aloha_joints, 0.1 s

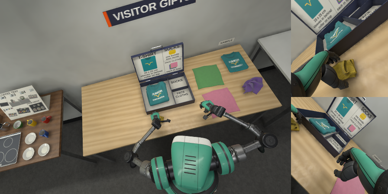R joints 71 88 -42 135 77 -67 36, 462 -249 967, 9 3 -100, 96 25 9, 23, tips 15 28 124, 21 66 125, 4 66 126, -13 66 122, -28 68 109. L joints 56 45 -48 122 32 -86 53, 530 127 830, 5 -1 -100, -100 5 -5, 80, tips 15 1 124, 21 -94 125, 4 -94 125, -13 -95 121, -28 -96 107. Torso joints 165. Base. Camera -13 124 2270, 48 4 -87, -20 -97 -16
[0.974, 0.781, -0.843, 2.129, 0.557, -1.495, 0.931, 0.83, 0.015, 0.001, 0.124, 0.021, -0.094, 0.125, 0.004, -0.094, 0.125, -0.013, -0.095, 0.121, -0.028, -0.096, 0.107, 1.238, 1.536, -0.727, 2.358, 1.352, -1.161, 0.623, 0.24, 0.015, 0.028, 0.124, 0.021, 0.066, 0.125, 0.004, 0.066, 0.126, -0.013, 0.066, 0.122, -0.028, 0.068, 0.109, 0.165, 0.000, 0.000, 0.000]

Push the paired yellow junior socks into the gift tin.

[0.963, 0.782, -0.849, 2.125, 0.544, -1.482, 0.934, 0.83, 0.015, 0.000, 0.124, 0.021, -0.094, 0.125, 0.004, -0.095, 0.125, -0.013, -0.094, 0.122, -0.027, -0.095, 0.107, 1.238, 1.536, -0.727, 2.358, 1.352, -1.161, 0.623, 0.24, 0.015, 0.027, 0.124, 0.021, 0.066, 0.125, 0.004, 0.066, 0.125, -0.012, 0.066, 0.122, -0.028, 0.068, 0.109, 0.165, 0.000, 0.000, 0.000]
